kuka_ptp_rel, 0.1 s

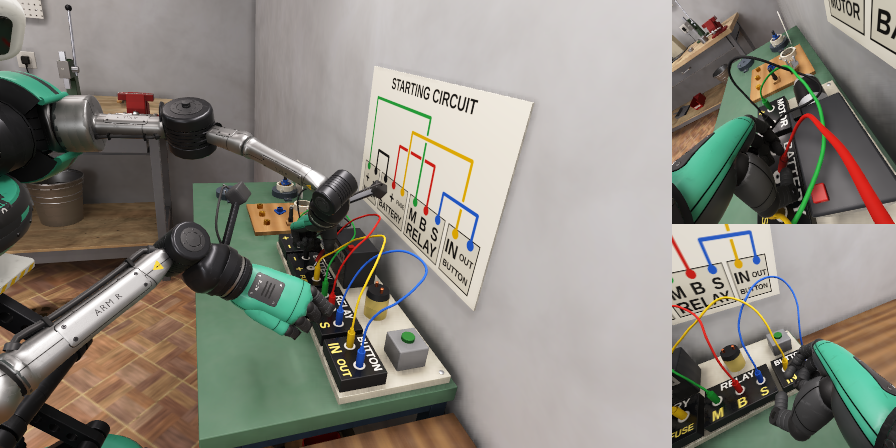R joints 72 43 -68 112 31 -64 111, 593 -42 101, 30 61 -74, 90 -44 0, 8, tips 18 30 106, 18 64 108, 6 43 74, -10 40 66, -21 39 60. L joints 104 10 -109 47 -98 109 -27, 621 193 58, 13 7 -99, 45 -89 0, 9, tips 18 -30 106, 18 -64 107, 6 -43 74, -10 -40 66, -22 -40 59. Torso joints 215. Base. Camera 587 -563 482, 7 91 -41, 100 -3 9

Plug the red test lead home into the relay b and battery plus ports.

R: GRIP(8.6)
L: GRIP(5.2)
L: SET_thumb({thumb_x 0.0, thumb_y -3.9, thumb_z 0.2})
L: SET_index({index_x 1.1, index_y 5.0, index_z 1.0})
